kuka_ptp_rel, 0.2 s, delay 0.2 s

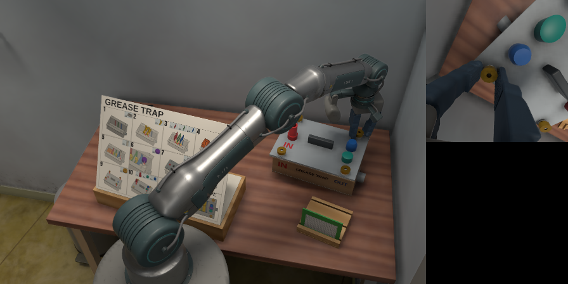R joints 64 63 46 0 71 -58, 363 -673 140, 0 0 -100, 11 99 0, 27. Torso joints 248. Base. Camera -573 -78 1197, 69 -10 -72, -20 -98 -6

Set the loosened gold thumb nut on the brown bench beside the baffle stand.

PTP_REL {A1 0.42, A2 0.26, A3 -0.54, A4 0.14, A5 0.29, A6 -22.06}
GRIP(23.3)
